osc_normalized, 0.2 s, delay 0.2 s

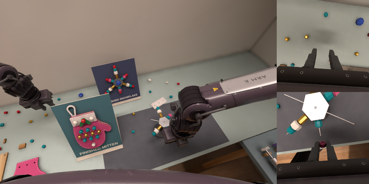R 299 -139 916, 0 -1 -100, 26 -97 0, 17. L 450 464 907, 13 5 -99, 35 -94 0, 32. Base. Head 2 54. Camera 128 4 1508, 58 1 -81, 3 -100 0

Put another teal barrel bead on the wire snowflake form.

[0.009, 0.006, -0.008, -0.001, -0.001, 0.010, 1.00, -0.073, 0.337, -0.067, 0.020, -0.031, 0.000, 0.42, 0.000, 0.000, 0.000, 0.000, 0.000]
